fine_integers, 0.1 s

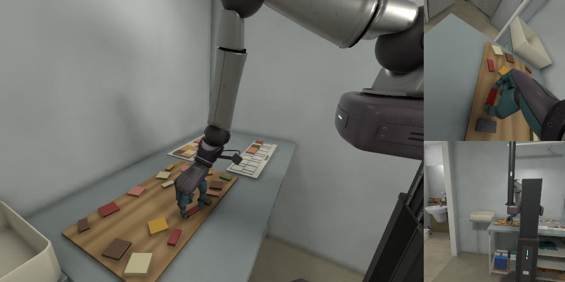R 471 169 825, 0 0 -100, 28 96 0, 28, tips 15 16 125, 15 75 126, 7 44 74, -10 40 66, -21 39 60. Base. Camera 211 548 1212, 44 -83 -35, -88 -48 2
47092,16921,82521,4499,31092,27,2807,1470,1629,12464,1463,7485,12583,652,4387,7425,-969,4018,6573,-2150,3877,5964,0,0,0

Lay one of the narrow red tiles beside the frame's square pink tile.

47104,16910,82506,4502,31090,15,1210,1570,2529,12264,1563,6585,12383,652,4387,7125,-969,4018,6273,-2050,3977,5764,12,-4,1
